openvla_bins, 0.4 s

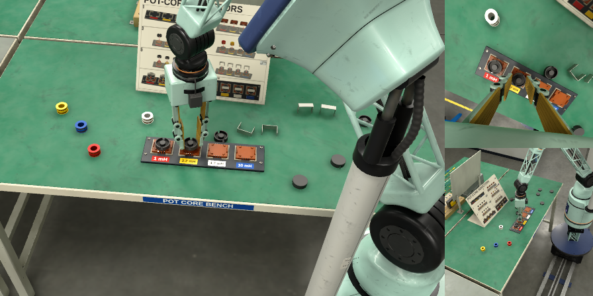R -90 -28 1404, -5 68 73, 96 -17 22, 40. Base. Camera 1065, 5 -68 -73

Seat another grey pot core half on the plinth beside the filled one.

127 132 133 128 128 128 38 128 128 128
